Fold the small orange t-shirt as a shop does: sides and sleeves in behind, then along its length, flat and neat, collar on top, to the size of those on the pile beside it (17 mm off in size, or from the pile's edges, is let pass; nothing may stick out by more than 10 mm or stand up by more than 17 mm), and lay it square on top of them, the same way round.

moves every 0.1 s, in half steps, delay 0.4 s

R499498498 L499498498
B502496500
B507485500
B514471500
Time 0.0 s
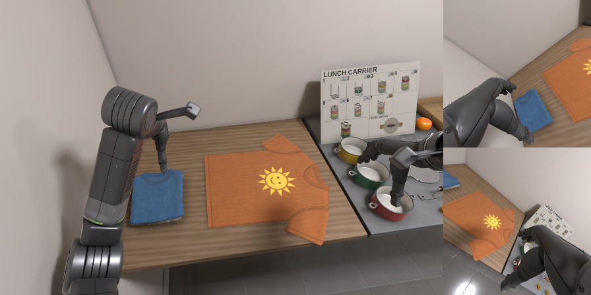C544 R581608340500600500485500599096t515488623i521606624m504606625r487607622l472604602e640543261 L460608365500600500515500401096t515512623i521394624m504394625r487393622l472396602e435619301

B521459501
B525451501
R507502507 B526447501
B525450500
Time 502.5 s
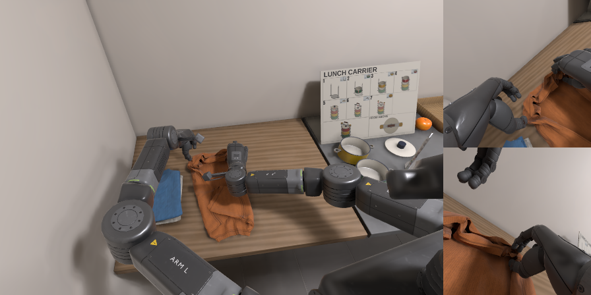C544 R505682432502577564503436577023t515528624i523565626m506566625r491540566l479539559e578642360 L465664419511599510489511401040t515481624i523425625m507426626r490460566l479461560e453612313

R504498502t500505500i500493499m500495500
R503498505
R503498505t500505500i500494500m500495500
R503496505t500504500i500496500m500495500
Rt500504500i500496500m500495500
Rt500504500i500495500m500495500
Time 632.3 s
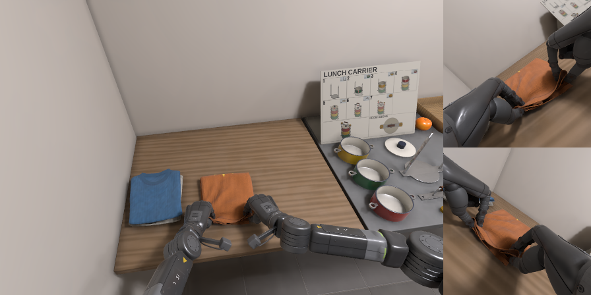C544 R516684366473591531469461587001t516534625i526550626m508551627r490540559l479539553e615653314 L484684363515591538493539408000t514462625i524451625m504449626r490460559l479460553e465616253

R504480500t501516495i497494498m498490495r500501499l500501499 L501478502r499499499
R503478501t501513496i497495498m498491495r500501499 L501480502r499498499
R503478501 L500478500
R501478502r500501499 L503478501
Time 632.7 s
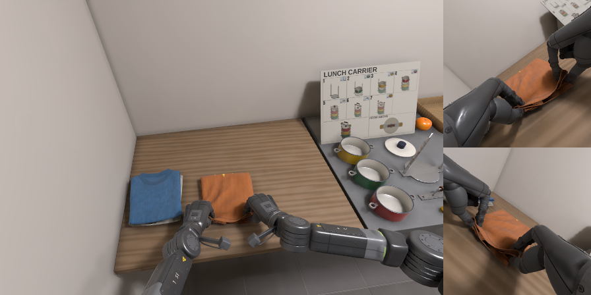C544 R516683366473591531469462587001t515534625i525550625m508551627r490541557l479541552e615653315 L483683363515591538493539408000t514462625i524451625m504449626r490459557l478459552e465615253

R503478501 L503478501
R503480501 L503480501
R503484501 L500482500
R503488501 L500484500
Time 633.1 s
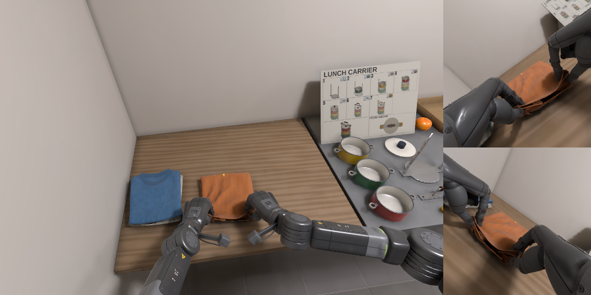C544 R516680366473591531469462587002t515534625i524550626m506551627r490542556l478542551e615651315 L483680364515591538493539408000t514462625i524451625m504449625r490457556l478458551e466613253

R503490501
hold
hold
hold
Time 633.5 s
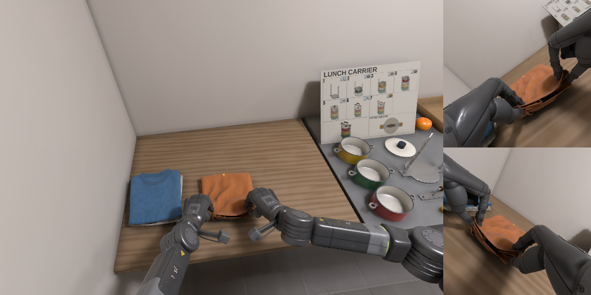C544 R516677367473591531469462587002t515534625i524551626m506551627r490543556l478542551e615650316 L483676364515591538493539408000t514462625i524451625m504449625r490457556l478458551e466610252

hold
R503492501498500501500 L503492501498500501500
R501486502496500500500 L501484502498500504500
R500476504493502500500 L502476503496500505500
R499472503491502501500 L501472502494500506500
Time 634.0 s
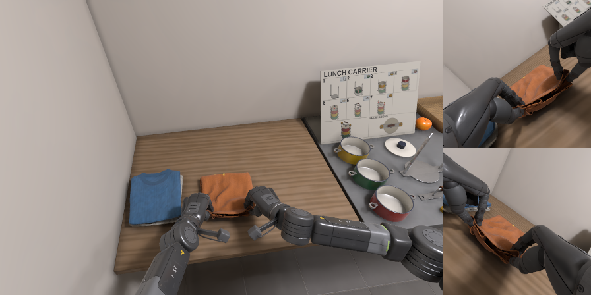C544 R516676367473591531469462587002t515534625i524551626m506551627r490543556l478542551e615649316 L483675364515591538493539408000t514462625i524451625m504449625r490457556l478458551e467610252

R499466503491502501500 L501466502491500505500
R499462503488502500500e488470503 L499460503490500506500
R499456503486502500500e485464502 L501456502491500508500
R500456500484502501500e484466501 L500456500491500508500
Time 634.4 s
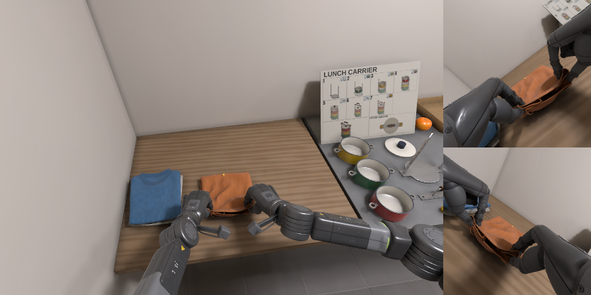C544 R516673368473592528470464588002t515534625i524551626m506551627r490543556l478542551e615648316 L483673365514592536493537407000t514462625i524451625m504449625r490457556l478458551e468607253

R500454496485502502500e484470501 L501454497492502510500
R500456496487502501500 L500454496492502510500
R500458496488502500500 L501458494491502508500
R501462494489502502500 L501462494493502507500
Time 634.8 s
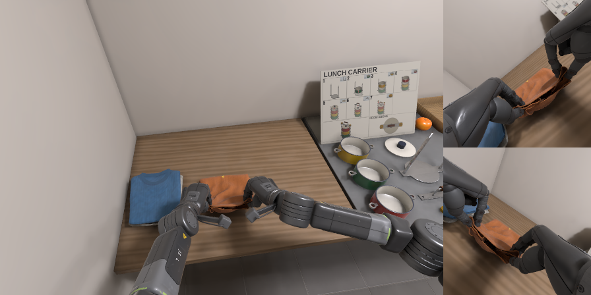C544 R515666368473594521471472591002t515534625i524551626m506551627r490543556l478542551e613643316 L482666365510595530491531405000t514462625i524451625m504449625r490457556l478458551e473600255

R500466493489502502500 L501468494494502506500
R503476493492502503500m500492496 L501474494496500505500
R501482494 L502482496498500504500
hold
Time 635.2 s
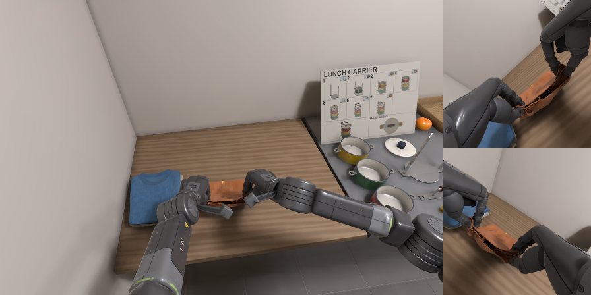C544 R515659367473596512472480594002t515534625i524551626m506551627r490543556l478542551e610637316 L482659364505597525489525404000t514462625i524451625m504449625r490457556l478458551e477593256

hold
hold
hold
hold
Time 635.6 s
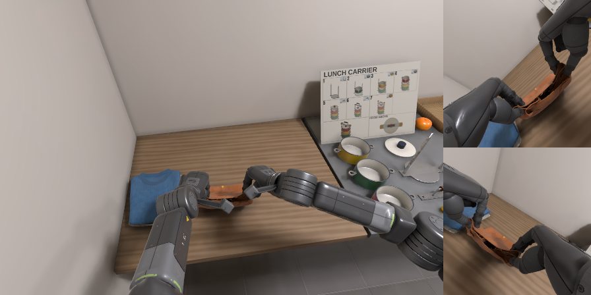C544 R515655366472596509473484595002t515534625i524551626m507551627r490543556l478542551e609635316 L481654364503597522488522403000t514462625i524451625m504449625r490457556l478458551e479590255

R503494498 L503494498
R503480498e484508486 L503480498e499496498
R503458498e473508472 L502458496e503480498
R502444496e463500459 L502442496503500501500e510464496
R504442495e462488458 L504440495e516460499
R503454498e464484457 L503452498e516468507
R503470501e466484457 L501468502498500501500e514478510
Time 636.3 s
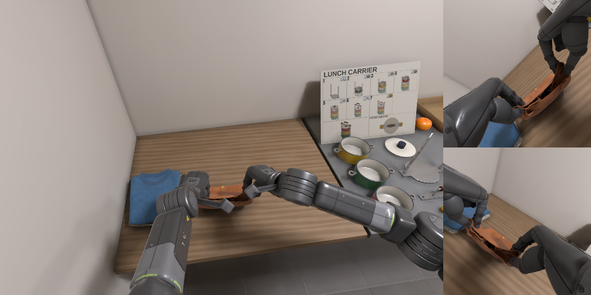C544 R515654366472596508473484595002t515534625i524551626m508551627r490543556l478542551e608635316 L481654364503597522487522403000t514462625i524451625m504449625r490457556l478458551e479589255

R502490503e469498465 L502490503497500499500e509494511
R501500502e480506479 L503502501
Re489508493
hold
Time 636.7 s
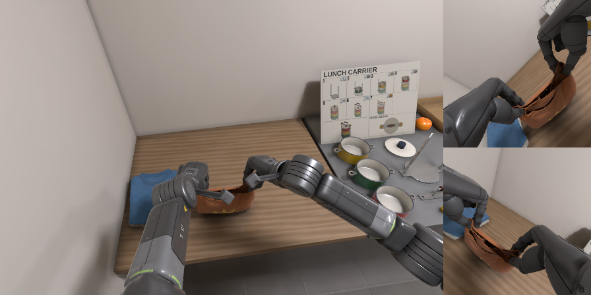C544 R515643366472596508473484595002t515534625i524551626m508551627r490543556l478542551e601633308 L481643363502597523487524404000t514462625i524451625m504449625r490457556l478458551e481581254

hold
hold
hold
hold
